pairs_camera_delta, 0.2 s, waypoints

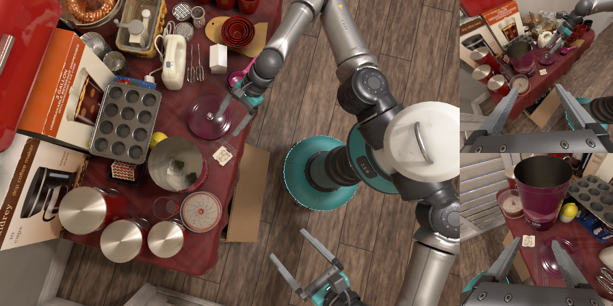R -6 -90 936, -46 60 66, -67 -72 19, 66. L 138 215 709, -49 -47 73, 80 -58 15, 80. Camera 1100, 0 -15 -99

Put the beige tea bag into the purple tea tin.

R: position x=+12 y=+22 z=+45 rotation rx=+3.0 ry=-0.5 rz=-3.5 | L: position x=+0 y=+0 z=+0
